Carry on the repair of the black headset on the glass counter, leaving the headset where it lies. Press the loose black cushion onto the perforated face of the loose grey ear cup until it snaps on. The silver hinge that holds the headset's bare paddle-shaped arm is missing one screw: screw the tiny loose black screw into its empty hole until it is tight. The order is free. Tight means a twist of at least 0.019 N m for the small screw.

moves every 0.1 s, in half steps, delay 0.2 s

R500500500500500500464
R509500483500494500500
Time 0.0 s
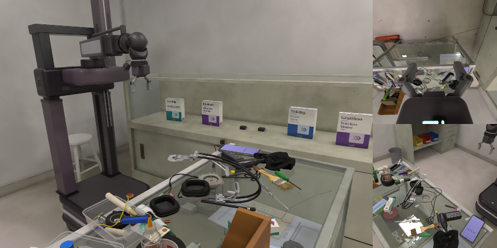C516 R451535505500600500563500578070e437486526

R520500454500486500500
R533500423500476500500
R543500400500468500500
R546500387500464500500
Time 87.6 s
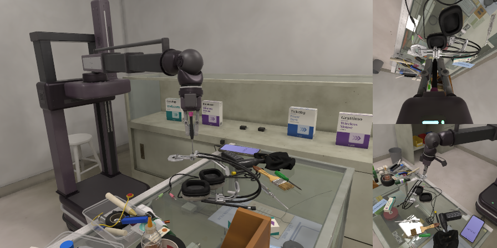C516 R500553419500598481597495476010e488506450

R504500499498590481500
R504500499498592481500
R502500499500592480500
R502500499499592483500
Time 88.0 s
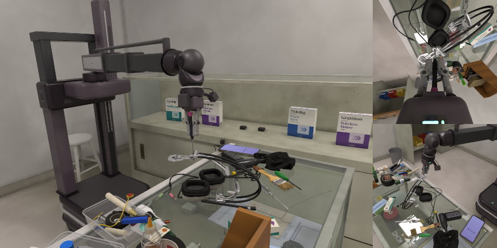C516 R501553419500598480558484420010e488506450

R502500499500580484500
R500500500500546490500
hold
hold
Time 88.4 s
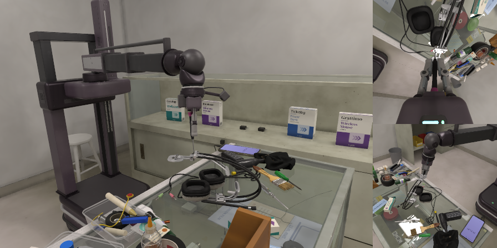C516 R501553419500598480507480402010e488506449

hold
R501496507488498501500
R500492513481488505500
R499494511484458512500
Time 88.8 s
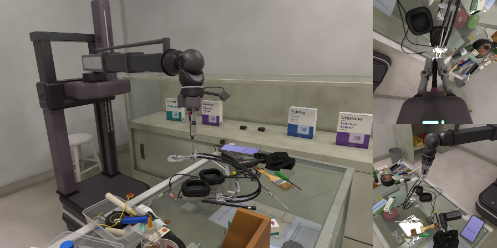C516 R501553419500597477507477403010e488506451

R498498501496426521500
R499500498501412527500
R498500501501410527500
R497500502501410527500
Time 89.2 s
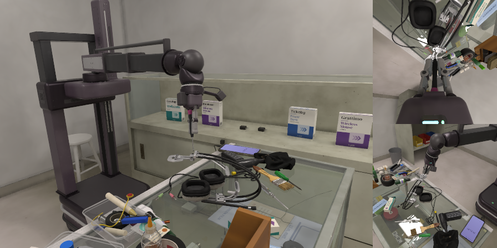C516 R501552420499596471553476419010e488506455

R497500500501408527500
R499500498501408527500
R499500498501410527500
R497500500501410527500
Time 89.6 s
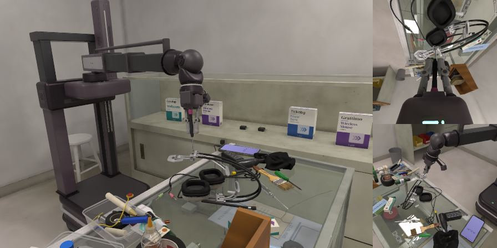C516 R501552420500596471596492472010e488506456

R497500500501408527500
R499500498501408527500
R499500498499408528500
R499500498499408528500
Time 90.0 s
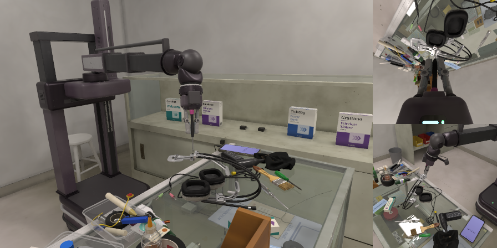C516 R500552420500596471592512539010e487506455

R500500500499408528500
R502500499499408528500
R502500499499408528500
R499498498499410528500
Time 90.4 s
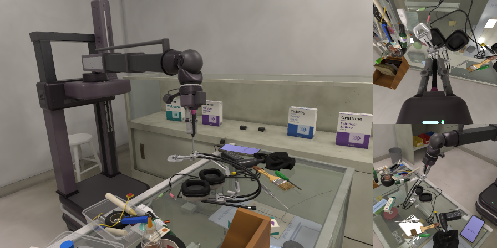C516 R500552420499596471542527587010e487506455

R499498498498410527500
R500498500499416524500
R500498500498450514500
hold
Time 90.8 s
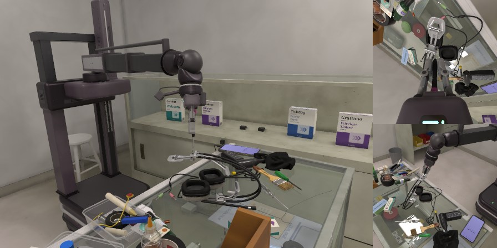C516 R500552420500595469475530592010e487506456

R500498500500498500500
hold
hold
hold
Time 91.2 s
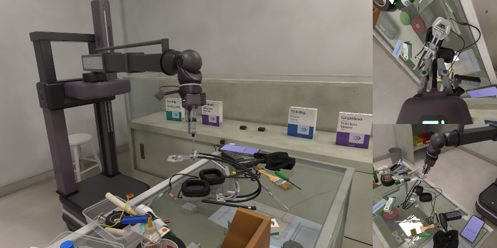C516 R500552420500595469467530590010e487506456

hold
hold
hold
hold
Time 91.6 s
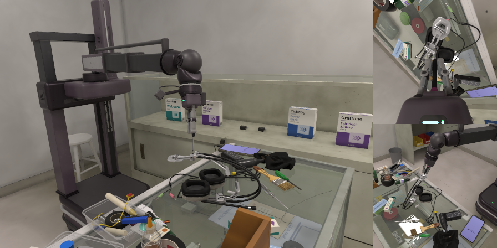C516 R500552420500595469467530590010e487506456

hold
R500502500
R500504500
R500504500
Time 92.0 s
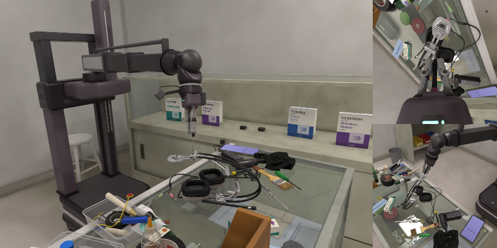C516 R500552420500595469467530590010e487506456

hold
hold
R497502500503498498500
R496504498506498495500
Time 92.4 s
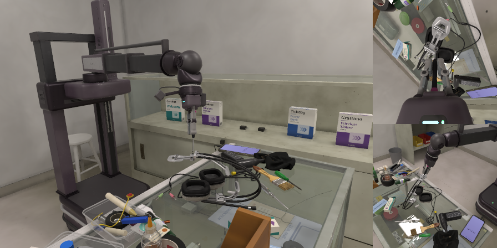C516 R500553420500595469467530590010e487506456

R496504495508500497500
R499502496509500498500
R502502496509502498500
R501504494509502498500
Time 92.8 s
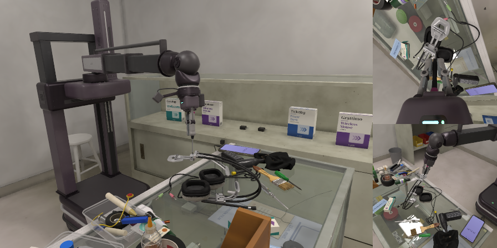C516 R500553419503597474468526591010e485506453

R502504493509502498500
R503506490512502499500
R501508489512502499500
R500508487512502499500
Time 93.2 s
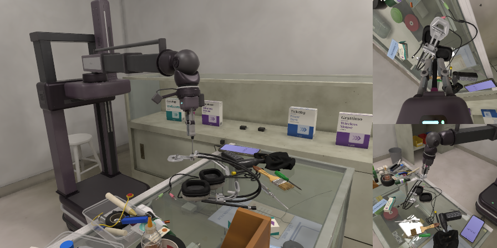C516 R500553418504598481469520593010e485506449

R500510484512502499500
R500510484510502500500
R500508487508502501500
R500506487507504502500
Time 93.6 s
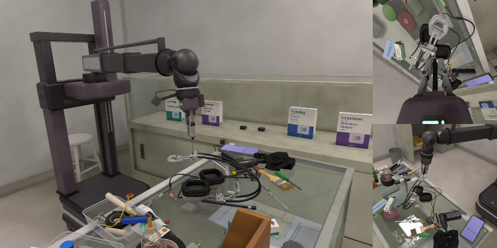C516 R500554417506599489471513595010e485506444

R501508489503512500500
R501508492500522500500
R499506493500528500500
R502506493500532500500
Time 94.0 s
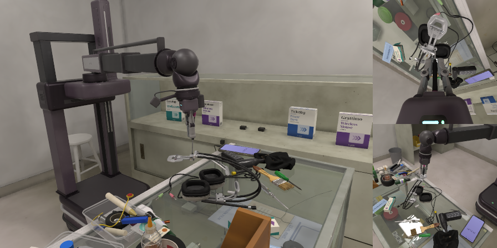C516 R499554417506599491479510597009e485506442

R502506493500534500500
R501506494499532498500
R501506494498520501500
hold
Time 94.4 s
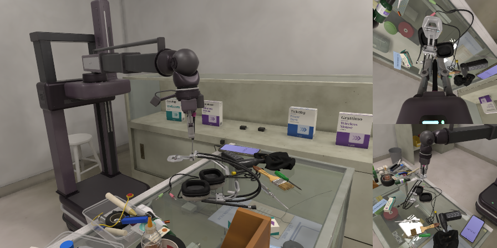C516 R500554417506599490502510599009e485506443

hold
hold
R502504499490498503500
R501502504480494503500
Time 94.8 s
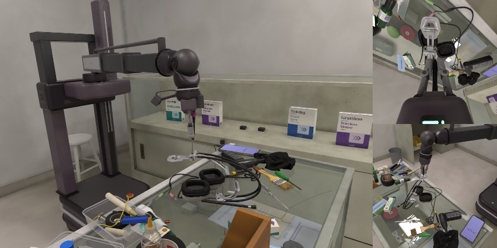C516 R500554417505599490505510599009e485506443

R499500508478490504500
R499496508479488506500
R499494508484488505500
R500492510487486506500
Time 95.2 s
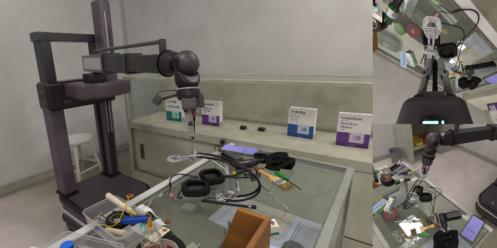C516 R500554419503597476498524597009e485506452

R501492507488478507500
R501494504490472510500
R500496503495482507500
hold
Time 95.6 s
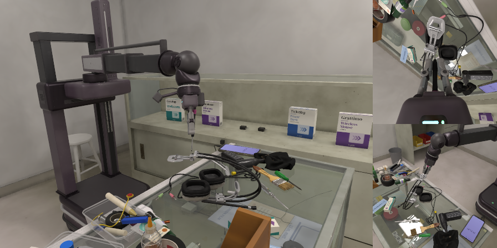C516 R500553420502595468482532593009e485506457

hold
R500500500500500500500
hold
hold
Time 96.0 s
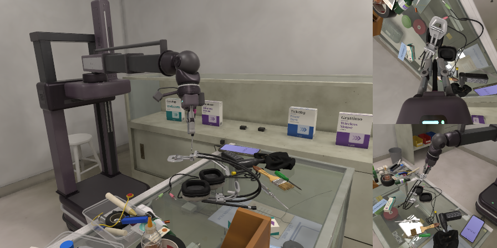C516 R500552420503594467479533592009e485506458

hold
hold
hold
R499502498
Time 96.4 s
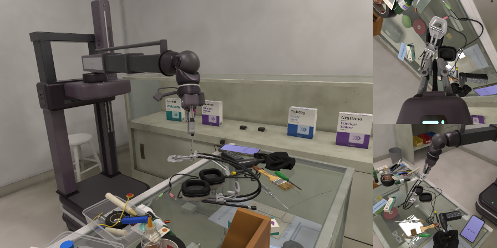C516 R500552420503594467479533592009e485506458

R499506498
hold
hold
hold
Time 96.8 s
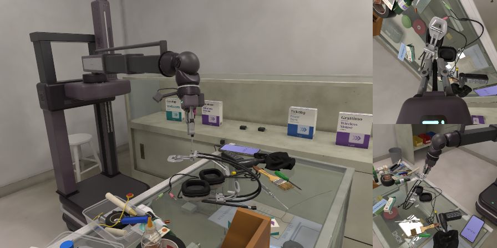C516 R500553420503594467479533592009e485507457

R500502497506486498500
R498506494511474494500
R498504494511482494500
R500502497509494498500
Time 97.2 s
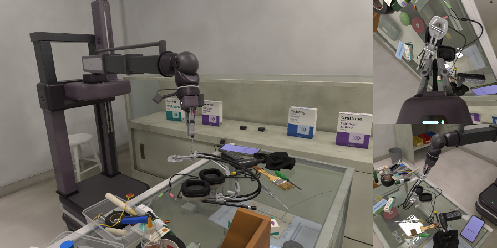C516 R499554419507595471471530591009e483507455

R502502496510500500500
R499504493512502499500
R500506490510502497500
R500506490512502499500
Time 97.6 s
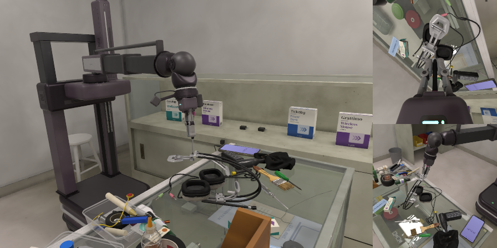C516 R499554419510597478469524592009e482507451

R500508487513504500500
R500510484513504500500
R503510485513502500500
R503510485511502501500
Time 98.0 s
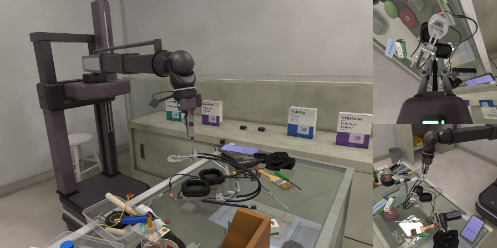C516 R499554418511598486472516594009e482507445

R503512485508502501500
R503512485508502501500
R503510485504512502500
R503510485498522501500
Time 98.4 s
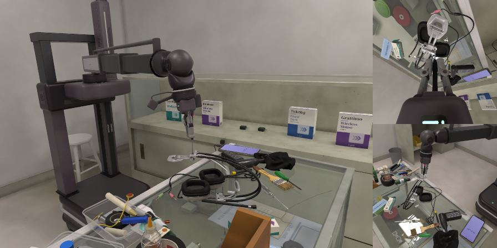C516 R499554417513599494472509596009e481507441

R503510488498530501500
R504510489498534501500
R504510489497534500500
R504510489497532500500
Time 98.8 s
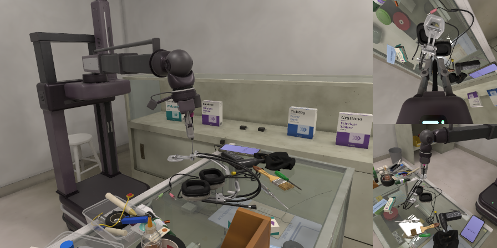C516 R499554417513599493491508599009e481507441

R504510489498522501500
hold
hold
R503508495488498504500
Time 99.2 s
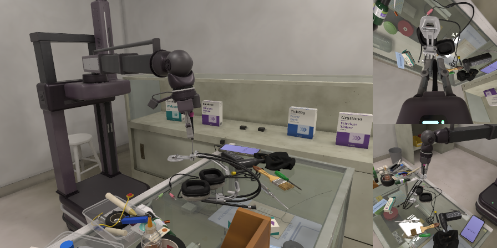C516 R499554417513599490506509599009e481507443

R504504502477494506500
R502502506472492507500
R502498506478492507500
R501496504485490507500
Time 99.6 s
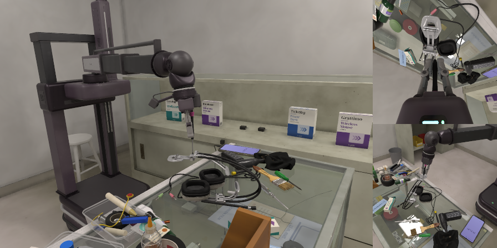C516 R499554419511597478501522598009e481507451

R498494504489486506500
R499492506489480506500
R501494504489474509500
R502496503493482508500
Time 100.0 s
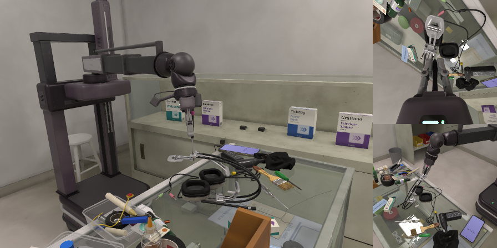C516 R499554420509595470489531594009e482507456

hold
hold
hold
hold
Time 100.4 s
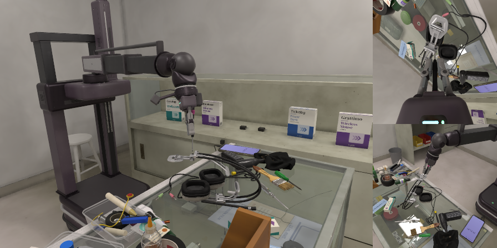C516 R499553420509594467481534592009e482507457

hold
hold
hold
hold
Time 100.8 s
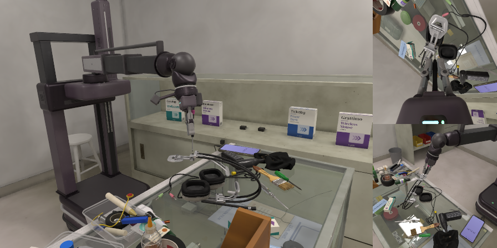C516 R499553420509594468481534592009e482507457

R501496514493492508500
R503492530485484517500
R510486545478476527500
R514482550476470534500
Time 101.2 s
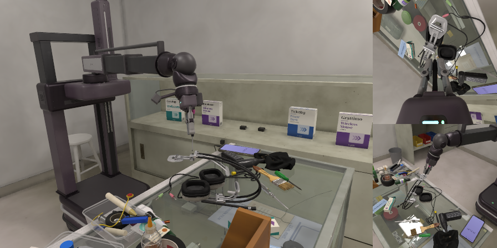C516 R500553423505593463474537589009e484507462

R522478554474464538500
R528474555475460540500
R533472555478458543500
R536470556477456546500
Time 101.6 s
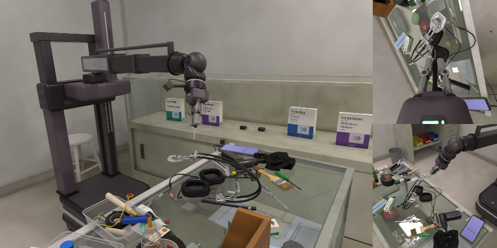C516 R504548435493584446441540570009e493507481

R537466557477456546500
R537464557479458547500
R536464556480462546500
R535466551482466542500
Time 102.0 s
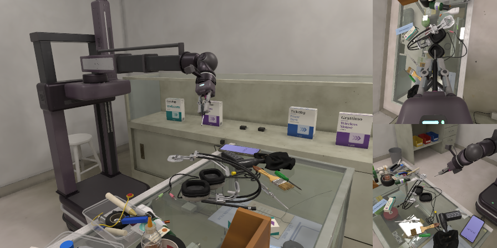C516 R512541447486570430411523540009e502507499

R529470543483472534500
R520476532489480524500
R511488517494490512500
R504496505498496504500
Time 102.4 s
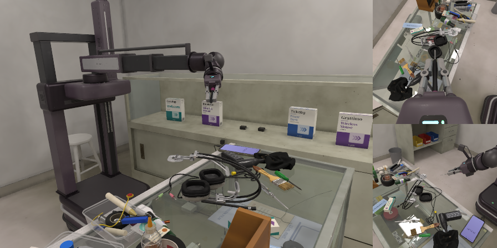C516 R519535457485557419402501519009e507507513

hold
hold
hold
R500506500
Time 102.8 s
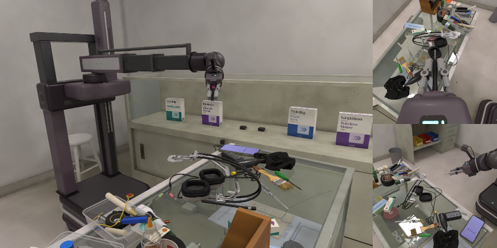C516 R519534457486556418401500517009e507507514

R500514500e502514499
R500526500e502526499
R500536500e502536499
R500544500e502542499
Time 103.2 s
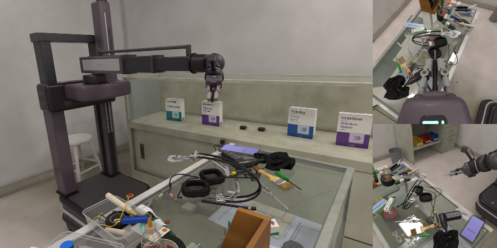C516 R519537457486556418401500517009e507510514

R500552500e500544497
R500556500e501544494
R500554500e500544497
R500554500e500544497
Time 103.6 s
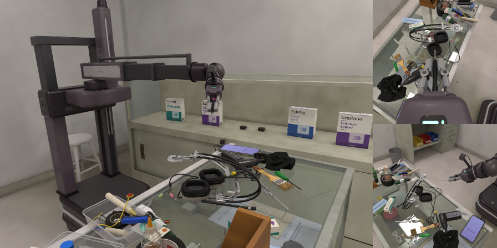C516 R519548457486557419401500517009e507520513

R500552500e502544499
R500550500e502544499
R500548500e503544500
R500552500e502544499
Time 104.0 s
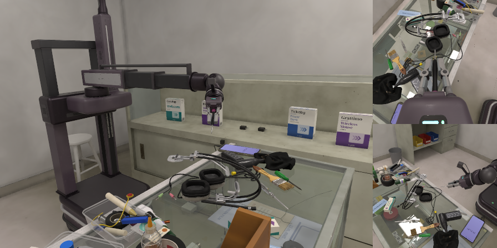C516 R519558457486557419401500517009e507530513

R500552500e502544499
R500550500e502544499
R500552500e502544499
R500550500e502544499
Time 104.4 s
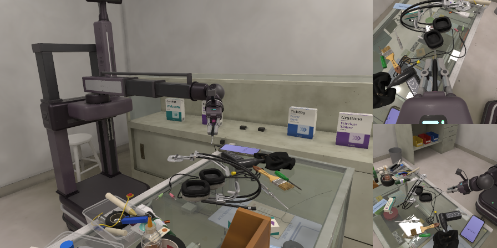C516 R519568457486557419401500517009e507540513

R500550500e502544499
R501552502e502544499
R500552500e502544499
R500550500e502544499
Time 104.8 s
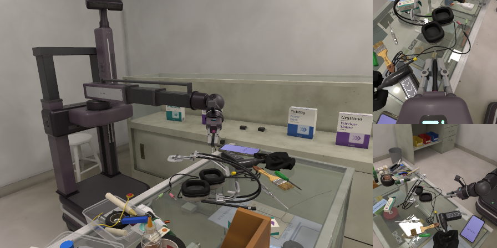C516 R519578457486557419401500517009e507550513

R500548500e502544499
R500542500e501544502
R500532500e502538503
R500520500e501522502
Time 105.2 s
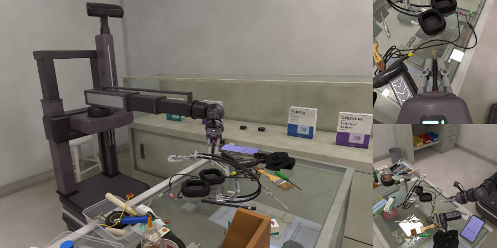C516 R519587457486556419401500517009e507560513

hold
R500500500
hold
hold
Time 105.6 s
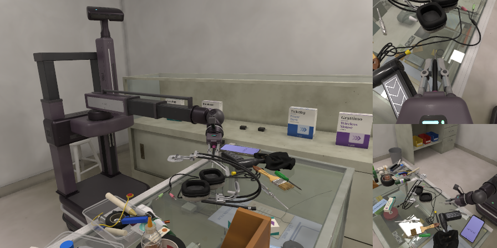C516 R519590457486556418401500517009e508563514

R500506500504500499500
R499510498507500499500
R500508497507500499500
R500506497504500499500
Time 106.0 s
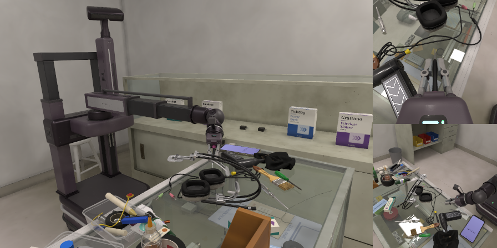C516 R519591457486558420401500517009e507563513

R500506500504500499500
R500506503504500499500
R501508504506500498500
R501512504509500498500
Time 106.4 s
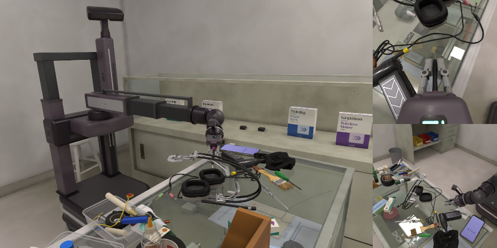C516 R519592457486560421401500517009e507563512

R502516506512500499500
R502520506514502499500
R502524506516502498500
R502526506518500496500
